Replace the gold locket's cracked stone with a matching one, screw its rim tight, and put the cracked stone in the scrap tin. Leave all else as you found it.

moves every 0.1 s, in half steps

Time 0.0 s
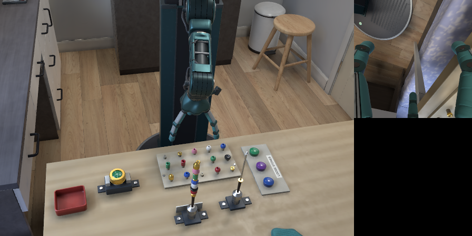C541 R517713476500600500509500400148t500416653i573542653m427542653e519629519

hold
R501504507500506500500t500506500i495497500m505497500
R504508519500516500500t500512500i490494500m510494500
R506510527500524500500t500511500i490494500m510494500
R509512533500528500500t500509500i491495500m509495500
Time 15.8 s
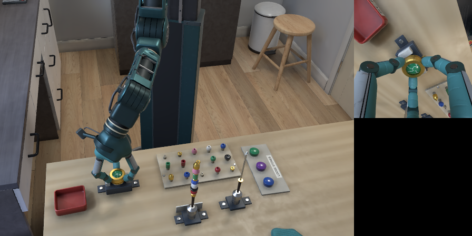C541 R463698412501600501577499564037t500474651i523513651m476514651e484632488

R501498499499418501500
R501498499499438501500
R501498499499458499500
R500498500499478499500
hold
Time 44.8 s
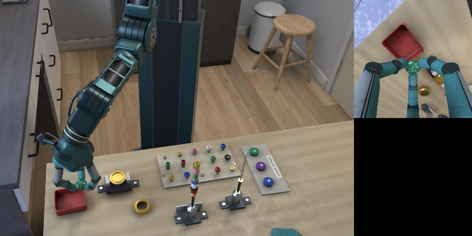C541 R439693398500600501580499560025t500479652i518510652m482510652e475625472

R447516470t500508497i489493495
R468522483i489493495m511493495
R488522492
R499514499t500506497i492494496m509494495
Rt500505498i493496497m507495497
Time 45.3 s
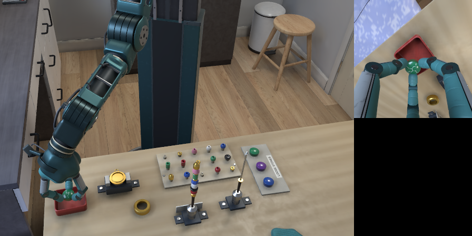C541 R433698395500600500580500560025t500479652i518510652m482510652e469620464

R501502501
hold
R500500500500498500500
hold
hold
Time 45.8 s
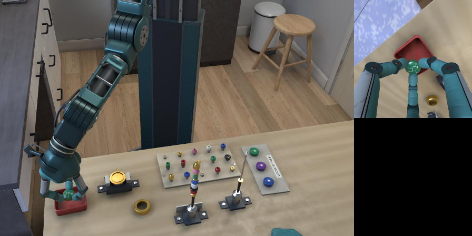C541 R433698395500600500580500561025t500479652i518510652m482510652e470620465

R500506503
R498514504
R498524504
R497530503
R497524503
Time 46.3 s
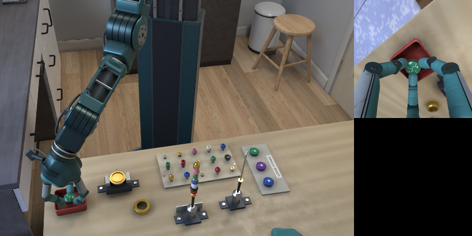C541 R433704396500600501580500561025t500479652i518510652m482510652e469619463

R499514501t500504499i495496498m506496497
Rt500501499i498499499m502499499
R500502500t500499500i501500500m499500500
R500500500t500499500m499501500
R500496500t500498500i502501500m498501500
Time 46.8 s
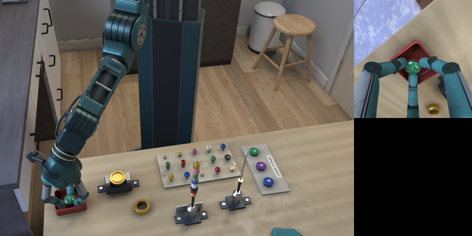C541 R433705396500600500580500561028t500478652i519511652m480511652e468618462

R500486500t500498500
R500476500t500498500i502501500m498501500
R501466501t500494500i506503500m495503500
R501460501m495503500
R500464500
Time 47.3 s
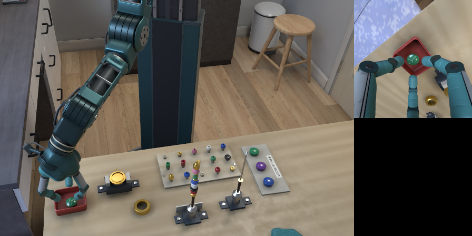C541 R433698396500600500580500561039t500472652i524514652m476514652e470621466

R500470500t500498500
R500484500
hold
hold
hold
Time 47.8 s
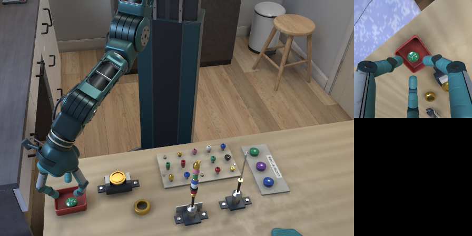C541 R433694396500600500580500561043t500470652i526515652m474515652e470621467

R513500505500494500500
R527500511500488500500
R547500519500488500500
R564498525500488500500
R582500533500486500500
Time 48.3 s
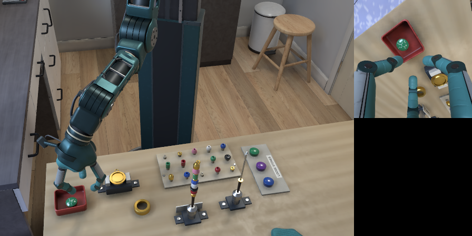C541 R445694401499600500573500568043t500470652i526515652m474515652e475626474

R595500537500486500500
R599500539501486499500
R599500536500486497500
R599500536499486499500
R599500539500486500500
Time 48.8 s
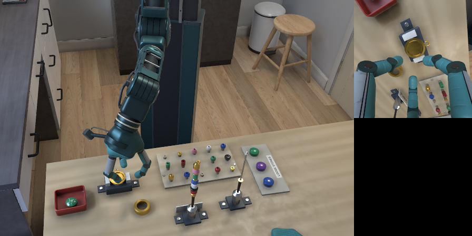C541 R472693411499600499563501578043t500470652i526515652m474515652e485632490

R599500539501486499500
R599500539501486499500
R599500536501486499500
R599502536501486499500
R598500537501488499500
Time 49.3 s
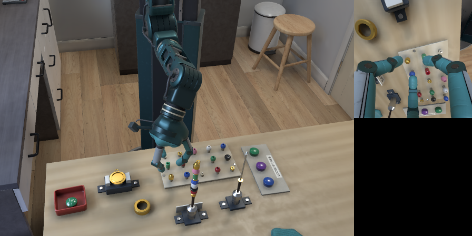C541 R500694422499600500552500585043t500470652i526515652m474515652e489634499

R599500539500488497500
R601500537500486497500
R601500537501486499500
R598500537501486499500
R599500536501486499500
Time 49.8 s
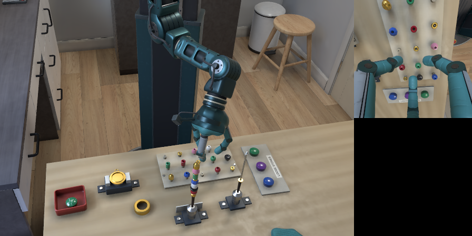C541 R527693433499600500540500591043t500470652i526515652m474515652e493634501

R598502537501486499500
R599508539501486499500
R598516537501486499500
R595520534501486499500
R582522530501486499500
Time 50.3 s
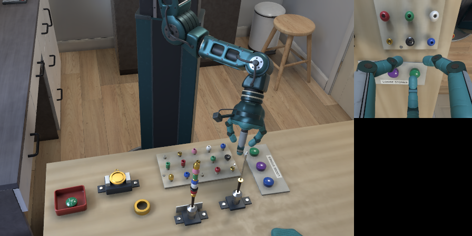C541 R554697443499600500528500596043t500470652i526515652m474515652e504632497

R566522523499486499500
R543516517499488499500
R527510511501488499500
R513504505501492499500
hold
